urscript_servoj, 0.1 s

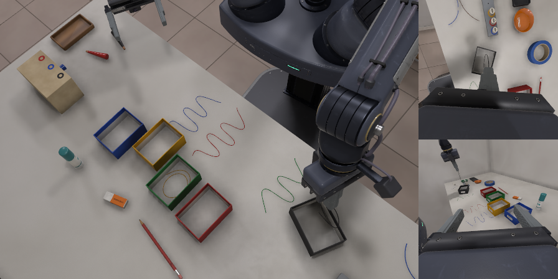R joints 48 17 -1 121 65 76 31, 390 -271 191, 57 80 -20, 81 -58 -2, 110. L joints -18 23 -26 91 -25 55 74, 516 324 199, 20 20 -96, 92 -38 11, 0. Torso joints 530. Camera 763 310 886, -29 -33 -90, -60 80 -10
servoj([0.8291, 0.2977, -0.0242, 2.1150, 1.1345, 1.3216, 0.5332]) # right
rq_move(0) # right
servoj([-0.3091, 0.3939, -0.4480, 1.5908, -0.4370, 0.9613, 1.2831]) # left
rq_move(255) # left
set_torso([0.530])

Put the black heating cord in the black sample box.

servoj([-0.2874, 0.4254, -0.4530, 1.6279, -0.4371, 0.8885, 1.2916]) # left
